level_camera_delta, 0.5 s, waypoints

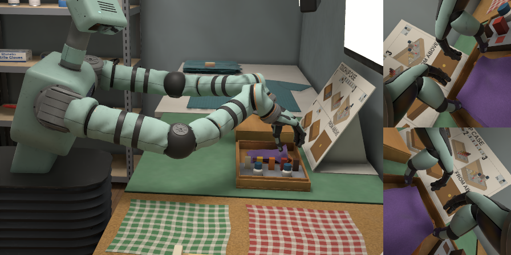R 301 482 1351, 18 98 -1, 94 -17 29, 44, tips 12 11 104, 20 68 105, 5 68 105. L 311 489 1442, 18 98 -2, -89 17 43, 47, tips 13 -10 104, 20 -69 105, 5 -69 105. Base. Camera 553, 0 30 95, 100 -1 0

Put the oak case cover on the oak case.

R439438448501498505501t500500500i500501501m500500500 L490453561500489505501t500500500i500500500m500501500 B500500500
